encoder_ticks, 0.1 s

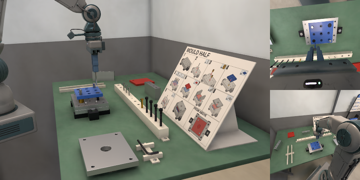R joints 41 9 12 115 -2 56 -3, 416 -206 1041, 1 0 -100, 42 91 0, 11. Torso joints 509. Base. Camera -189 -1102 1263, 65 70 -29, 73 -68 -3
2520,2154,2189,3354,2025,2681,2010,11,509,0,0,2048

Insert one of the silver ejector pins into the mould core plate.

2527,2117,2183,3421,2035,2656,1992,0,509,0,0,2048
